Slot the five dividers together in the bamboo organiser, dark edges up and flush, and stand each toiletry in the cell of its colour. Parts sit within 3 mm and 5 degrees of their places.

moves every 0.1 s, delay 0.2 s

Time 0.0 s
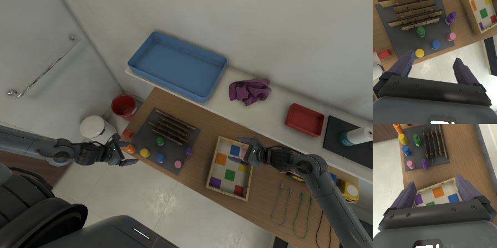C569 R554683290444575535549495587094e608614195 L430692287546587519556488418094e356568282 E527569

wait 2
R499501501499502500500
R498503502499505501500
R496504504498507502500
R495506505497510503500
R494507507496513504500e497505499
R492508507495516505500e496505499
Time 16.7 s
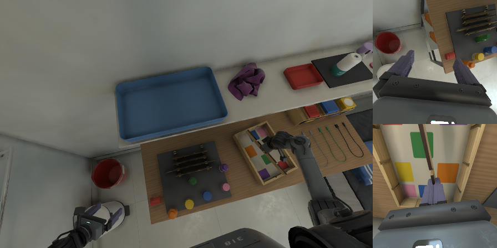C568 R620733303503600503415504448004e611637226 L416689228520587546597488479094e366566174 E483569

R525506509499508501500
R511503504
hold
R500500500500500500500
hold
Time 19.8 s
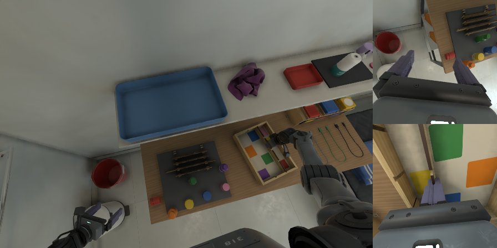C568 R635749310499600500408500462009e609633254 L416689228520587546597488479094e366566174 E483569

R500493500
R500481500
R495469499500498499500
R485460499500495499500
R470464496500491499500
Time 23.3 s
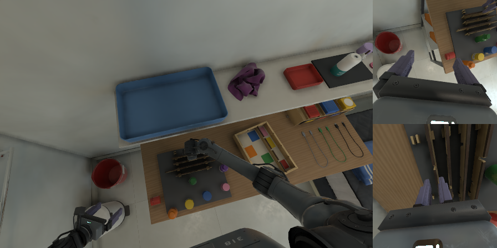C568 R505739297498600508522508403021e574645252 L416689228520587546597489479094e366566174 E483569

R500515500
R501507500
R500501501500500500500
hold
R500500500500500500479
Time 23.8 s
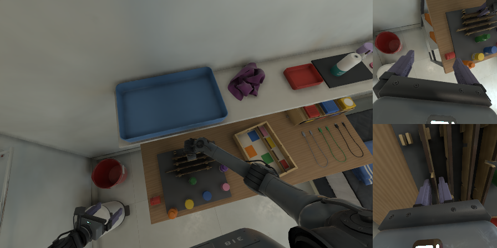C568 R505749296500600500522501402021e566644255 L416689228520587546597488479094e366566174 E483569

hold
hold
hold
hold
hold
hold
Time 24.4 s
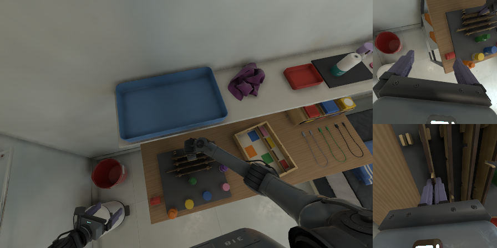C568 R505749296500600500522500402008e566644255 L416689228520587546597488479094e366566174 E483569

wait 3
R500487499
R500472499502500500500
R501457499508500502500
R503447497512501503500
R512446493513506502500
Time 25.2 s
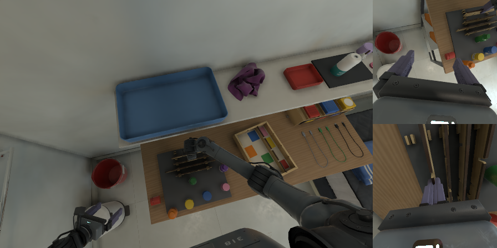C568 R505741296499600504522504403004e570645253 L416689228520587546597488479094e366566174 E483569

R523451491511514502500
R540467488506525501500
R554483486501533500500
R561494484499537500500
R563500484498539500500
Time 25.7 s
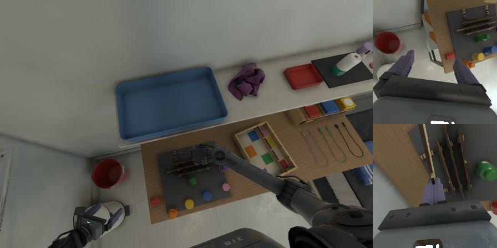C568 R519716291501598521494521402004e593644241 L416689228520587546597488479094e366566174 E483569

R562501486497539501500
R561501486497539502500
R560502487498539502500
R560504489498540502500
R561505492498540502500
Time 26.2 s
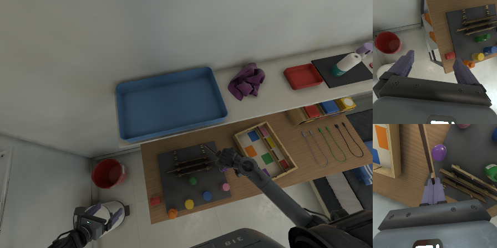C568 R553716283510599511429515431004e602640212 L416689228520587546597488479094e366566174 E483569

R560506493499541502500
R561507495499541502500
R560508497500541503500
R558510499501541503500
R558511501501541503500
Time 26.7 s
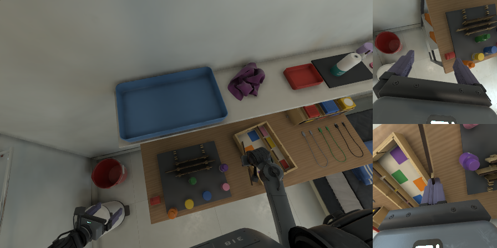C568 R587719278510600500400510501004e580640192 L416689228520587546597488479094e366566174 E483569

R558512504501542503500
R557513506502542503500
R556515506502540502500
R552518506503538502500
R539521506503528501500
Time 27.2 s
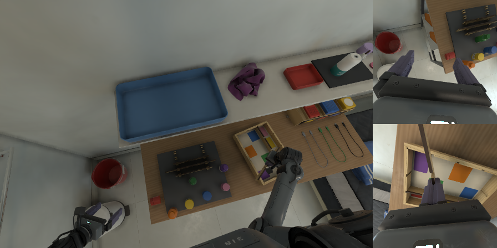C568 R619726278502600498431503572004e562647210 L416689228520587546597489479094e366566174 E483569

R522522506502517500500
R509514504500508500500
R502505503
hold
hold
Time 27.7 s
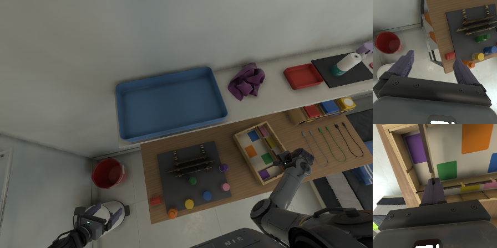C568 R635735279500600499463501593004e570649224 L416689228520587546597488479094e366566174 E483569

hold
hold
R499501501
R499503501
R500505501
R501506500
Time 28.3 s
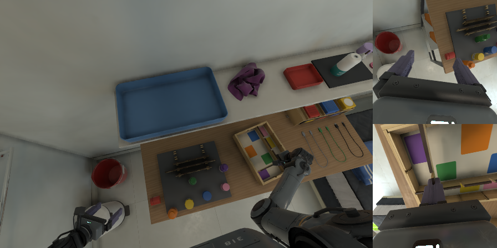C568 R634735280500600500462500593004e570649225 L416689228520587546597488479094e366566174 E483569

R500507500
R500508500
R500510500
R500512501501500500500
R499514501
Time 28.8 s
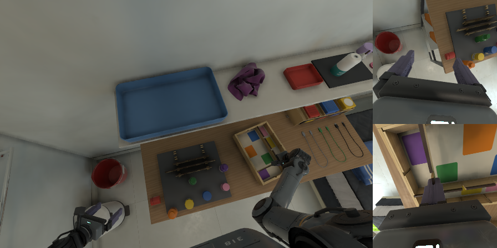C568 R635739280500600499462500593004e571649225 L416689228520587546597488479094e366566174 E483569

R499515501
R500514501
R500511501
R500508501
R499506501
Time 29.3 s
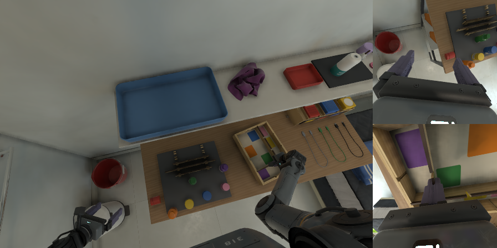C568 R635747280500600500462500592004e574649227 L416689228520587546597488479094e366566174 E483569

hold
R500501501
hold
hold
R500501501500500500514
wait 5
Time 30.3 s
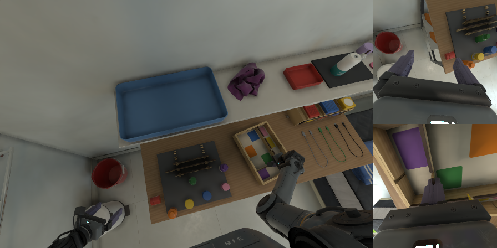C568 R635749280500600500462500592004e575649228 L416689228520587546597488479094e366566174 E483569

hold
hold
R500493500
R499480500
R495467499500495500500
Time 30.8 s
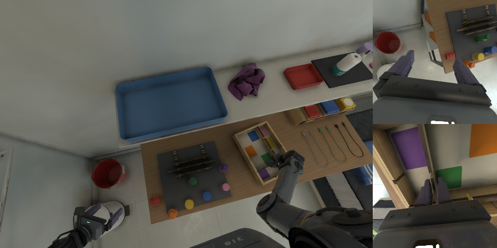C568 R635749280500600500462500592018e576649228 L416689228520587546597488479094e366566174 E483569

R487458499499486500500
R476462500498476499500
R465476501498465499500
R459489501498458498503
R457496502498456498500
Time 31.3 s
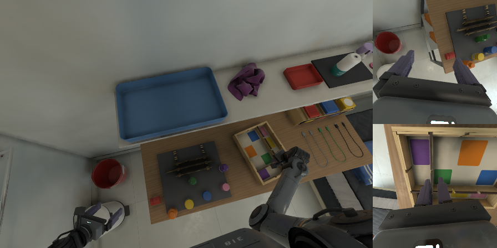C568 R629732280501600499444501583018e568649220 L416689228520587546597488479094e366566174 E483569

R457498502498456498500
R457498503499456497500
R457498502500456497500
R456498503500456498500
R454498504500456498500
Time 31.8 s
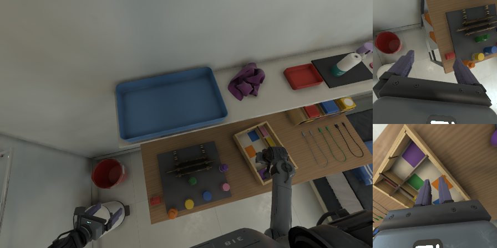C568 R604728282508600500401508508021e572645202 L416689228520587546597488479094e366566174 E483569

R451499504501456498500
R446499504502456498500
R441499504502457499500
R437499504502459499500
R436499504502463499500
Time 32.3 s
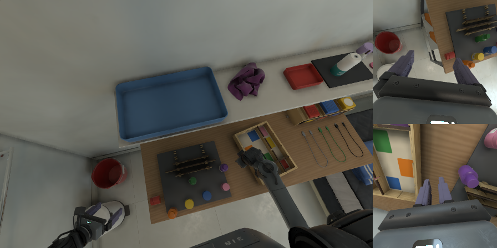C568 R576727284510599509428514432021e594640198 L416689228520587546597488479094e366566174 E483569

R437499503502468500500
R437500504501472500500
R436500504501475500500
R435500504502477500500
R437502503501479500500
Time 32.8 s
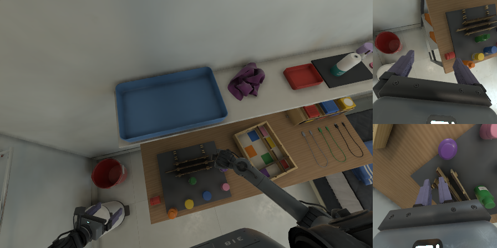C568 R541726286503599517482517403021e604640219 L416689228520587546597489479094e366566174 E483569

R438504503501480501500
R447510503501483501500
R465517502501488500500
R482516501500494500500
R494508500500498501500
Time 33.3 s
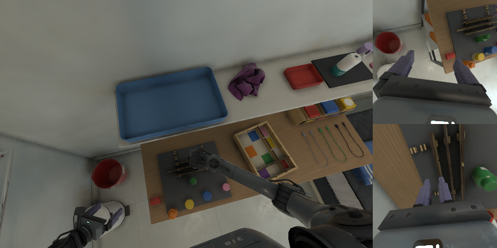C568 R511729288497598519516520403021e589645238 L416689228520587546597489479094e366566174 E483569

hold
hold
hold
R501510500493500498500
R502520499487500497500
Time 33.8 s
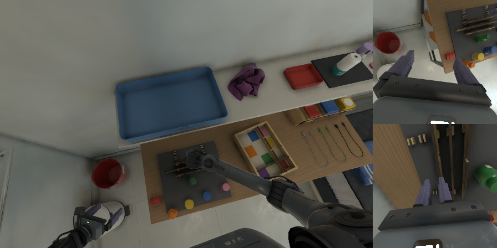C568 R507733288495598520522520404021e585646241 L416689228520587546597488479094e366566174 E483569

R500525497487500497500
R502527496490500497500
R501524499494500499500
R501519500
R500511500
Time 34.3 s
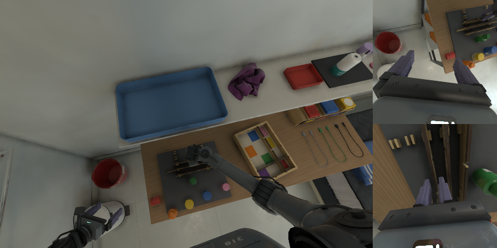C568 R507745287500600501522501402021e573648241 L416689228520587546597489479094e366566174 E483569

hold
hold
R501500500500500499479
R501500500
hold
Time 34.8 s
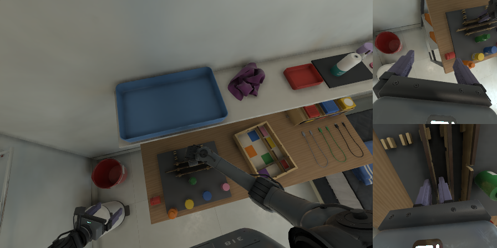C568 R507749287500600500522500403021e570647243 L416689228520587546597488479094e366566174 E483569

hold
hold
hold
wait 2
R500487500
R501473500
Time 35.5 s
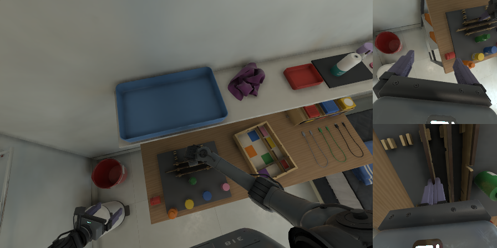C568 R508749287500600500522500403004e570647243 L416689228520587546597488479094e366566174 E483569

R507467500
R516468501500499500500
R535480504
R552493505500498500500
R561498506500497500500
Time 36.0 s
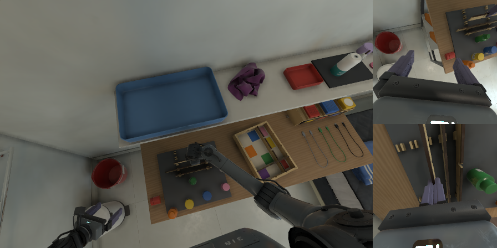C568 R511736288500600500523500403004e576648237 L416689228520587546597488479094e366566174 E483569

R563499506
R562499506500498500500e527494484
R562499506500497500500
R562500506500497500500
R563499507
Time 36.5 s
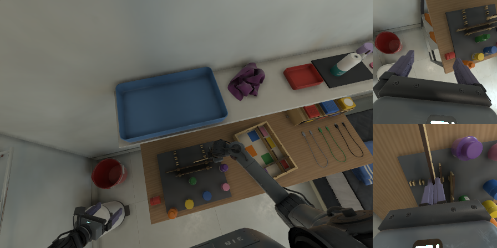C568 R543733290500600500527500404004e592645227 L416689228520587546597488479094e366566174 E483569

R563499506500498500500
R563500506500497499500
R563500506e525486502
R562500507500498500500e522486503
R561500506500497500500e523485505
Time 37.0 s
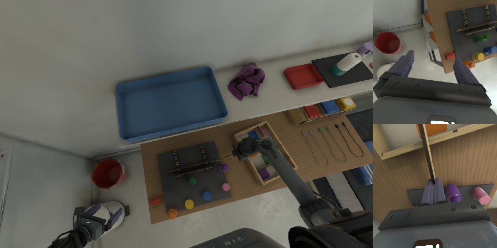C568 R578733293500600500532500405004e608638225 L416689228520587546597488479094e366566174 E483569

R562499507500497500500e523484508
R562500506500498500500e520484510
R559501505500498500500e517486511
R547503504
R532504504500499499500
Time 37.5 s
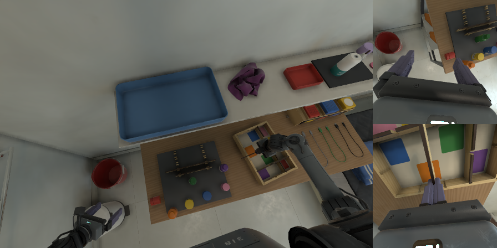C568 R612733297500600500536500407004e620630229 L416689228520587546597488479094e366566174 E483569

R516503502
hold
hold
hold
hold
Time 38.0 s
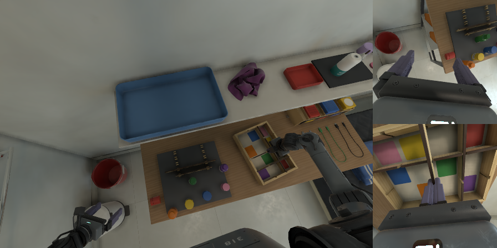C568 R628734298500600500538500407004e624627233 L416689228520587546597488479094e366566174 E483569

R500503499500499500500
R499506499
R499507499
R500506500
R500507500
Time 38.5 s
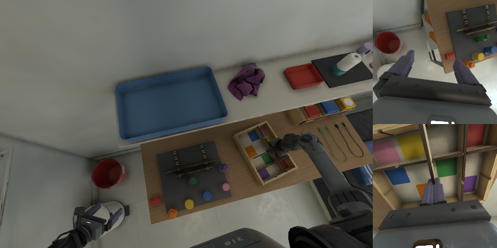C568 R627736298500600500539500408004e624627233 L416689228520587546597488479094e366566174 E483569

R500508500
R500510500
R500512500
R500514500
R500515500
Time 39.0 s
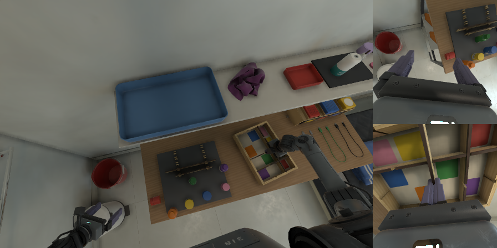C568 R627741297500600500538500408004e622628235 L416689228520587546597488479094e366566174 E483569

R499514500
R500511500
R500508500
R500506500
R500503500
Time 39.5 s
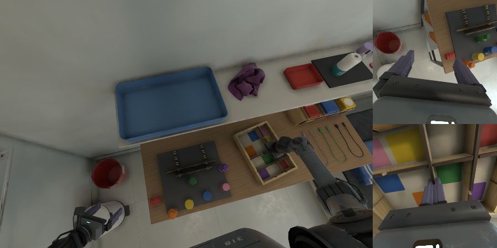C568 R627748297500600500538500408004e618631239 L416689228520587546597488479094e366566174 E483569

hold
hold
R500503500500500500514
hold
hold
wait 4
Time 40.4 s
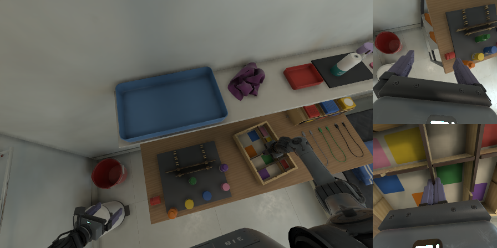C568 R627749297500600500538500408005e618631240 L416689228520587546597488479094e366566174 E483569

hold
R500493500
R500480500
R494467498
R484457495500501501500e514491472
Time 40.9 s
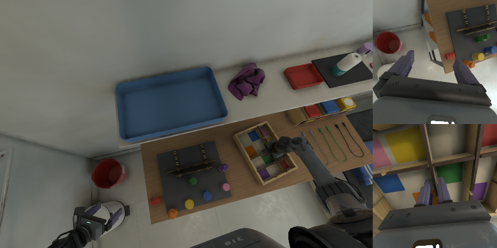C568 R627748298500600500538500408018e618631239 L416689228520587546597489479094e366566174 E483569

R468462490
R453475485500502500500
R443488483500503500503
R440494482e483514481
R440496482499502501500
